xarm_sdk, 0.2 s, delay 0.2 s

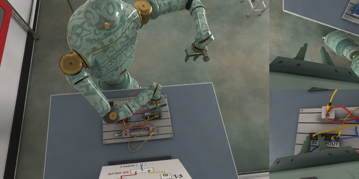R 513 -29 863, 53 -24 -82, -41 -91 0, 24. L 420 342 1019, 1 0 -100, -58 -81 0, 46. Base. Camera 535 -291 1904, -23 25 -94, 70 72 2
right.set_servo_cartesian([512.9, -28.9, 862.7, 179.8, -35.3, -24.3])
right.set_gripper_position(182)
left.set_servo_cartesian([419.9, 341.9, 1018.9, -179.8, -0.6, -35.6])
left.set_gripper_position(352)
base.move(0.0, 0.0, 0.0)

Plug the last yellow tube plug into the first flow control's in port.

right.set_servo_cartesian([503.0, -24.7, 888.4, 180.2, -35.6, -24.5])
left.set_servo_cartesian([420.1, 341.9, 1018.8, -179.7, -0.6, -35.6])
base.move(-0.1, 0.0, 0.0)
